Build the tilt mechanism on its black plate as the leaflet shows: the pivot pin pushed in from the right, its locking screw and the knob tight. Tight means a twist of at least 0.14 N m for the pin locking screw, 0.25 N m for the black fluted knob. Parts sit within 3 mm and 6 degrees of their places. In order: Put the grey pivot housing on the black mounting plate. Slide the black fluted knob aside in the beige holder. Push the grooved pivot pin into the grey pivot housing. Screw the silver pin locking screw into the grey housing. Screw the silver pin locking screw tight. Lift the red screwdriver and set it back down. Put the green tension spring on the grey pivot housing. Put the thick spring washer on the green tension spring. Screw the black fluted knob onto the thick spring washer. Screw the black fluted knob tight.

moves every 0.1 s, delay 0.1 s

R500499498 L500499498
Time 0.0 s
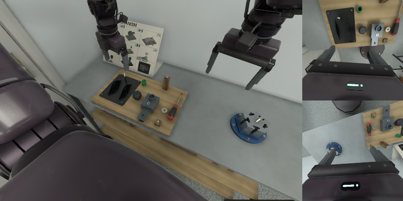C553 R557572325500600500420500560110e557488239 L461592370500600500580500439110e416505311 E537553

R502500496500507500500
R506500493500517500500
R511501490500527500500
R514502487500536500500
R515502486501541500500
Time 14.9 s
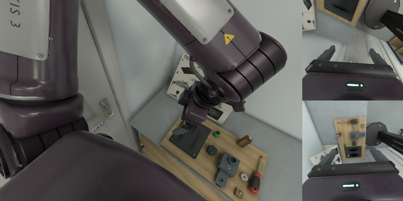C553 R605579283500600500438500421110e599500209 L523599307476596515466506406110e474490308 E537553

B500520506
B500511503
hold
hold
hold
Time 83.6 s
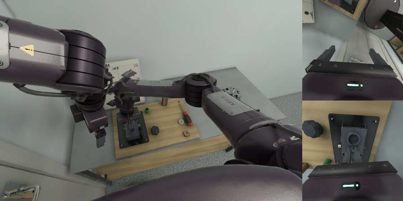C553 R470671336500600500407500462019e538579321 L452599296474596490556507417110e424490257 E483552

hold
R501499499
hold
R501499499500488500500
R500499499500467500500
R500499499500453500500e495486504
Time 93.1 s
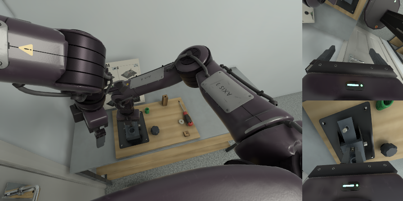C553 R470671336501600500597499524015e528556323 L452598296473596490556507417110e424490257 E483552

R501499499500448501500e495494500
R501499499500449500500e499501499
R501499499500448500500e499503500
R501499499500448500500e499502500
R501499499500448500500e499502500
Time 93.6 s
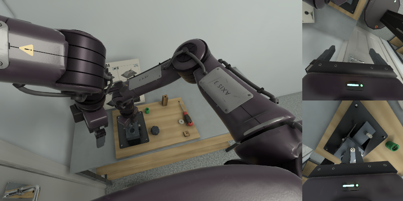C553 R470671336500600500533500594015e527554323 L452598296474596490556507417110e424490257 E483552

R500499499500448500500e498501499
R500499499500448500500e499502499
R501500499500448500500e499503500
R501500500500450500500e499503500
R500499499500458500500
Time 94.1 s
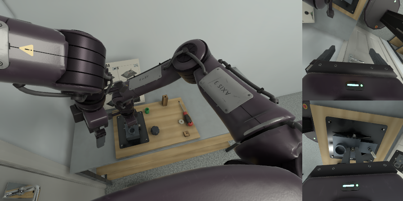C553 R470671336500600500439500579015e527554323 L452598296474596490556506417110e424490257 E483552

R500498499500468500500
R501499499500482500500
R501500498500494500500
R501499499
R500499499500500500485
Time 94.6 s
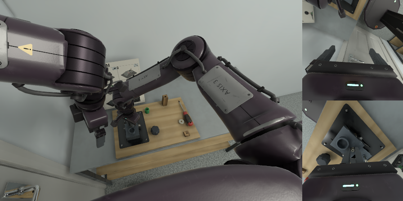C553 R470671336500600500413500549015e526552322 L452598296474596490556507417110e424490257 E483552

hold
hold
R501499499
hold
hold
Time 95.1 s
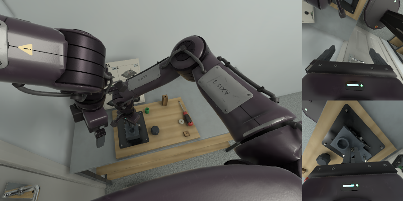C553 R470671336500600500413500549009e526552322 L452598296474596490556507417110e424490257 E483552

R501499500500504500500
R501499500500523501500
R501499499501544501500
R501499499500553500500
R501499499500554500500
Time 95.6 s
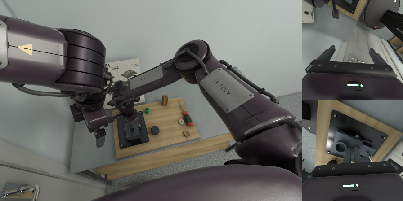C553 R470671336500600500452500588009e529557323 L452598296474596490556506417110e424490257 E483552

R501499499500555500500
R501499499500555500500
R501499499500554500500
R501499499500555500500
R501499499500555500500
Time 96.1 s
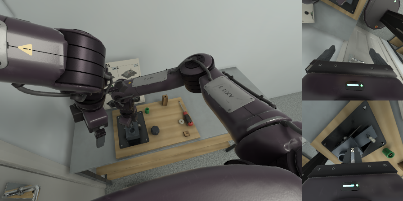C553 R470671336500600500551500586009e534566323 L452598296474596490556506417110e424490257 E483552

R501499499500555500500
R501499499500555500500
R501499499500554500500
R501499498500554500500
R501499498500555500500
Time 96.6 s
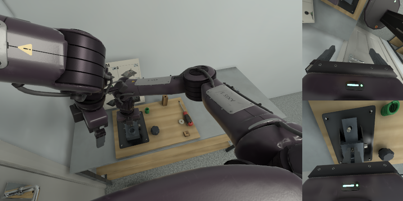C553 R470671336500600500600500499009e537575322 L452598296474596490556506417110e424490257 E483552

R500499498500555500500
R500499499500555500500e498504498
R500499499500554500500e497499499
R500499499500554500500e498500499
R500499499500555500500e498499500
